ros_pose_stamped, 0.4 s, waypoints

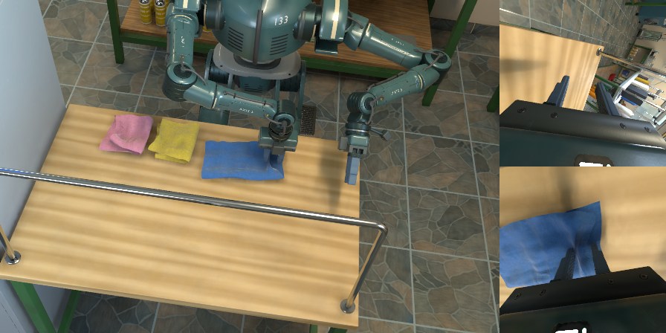R 362 89 821, 0 -6 -100, -8 100 -6, 31. L 509 300 957, 76 -1 -65, 65 -1 76, 49. Base. Camera 1479 34 2210, -61 -1 -79, -10 99 7
right_pose: {position: {x: 0.3622, y: 0.0891, z: 0.8214}, orientation: {x: 0.039, y: -0.999, z: 0.030, w: 0.001}}
right_gripper: {position: 0.0307}
left_pose: {position: {x: 0.5089, y: 0.2999, z: 0.9569}, orientation: {x: 0.647, y: 0.638, z: 0.293, w: 0.298}}
left_gripper: {position: 0.0494}
base: {forward: 0.0000, left: 0.0000, turn_left: 0.000}

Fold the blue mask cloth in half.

right_pose: {position: {x: 0.3622, y: 0.0974, z: 0.8205}, orientation: {x: 0.039, y: -0.999, z: 0.034, w: 0.001}}
right_gripper: {position: 0.0462}
base: {forward: -0.0001, left: -0.0001, turn_left: 0.000}
